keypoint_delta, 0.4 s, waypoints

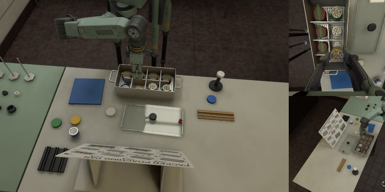R -28 782 682, 0 100 0, -12 0 -99, 38. Base. Camera 933, 0 82 57, 100 0 0

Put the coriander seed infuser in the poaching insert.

R500514500499500495501500504 B500500500
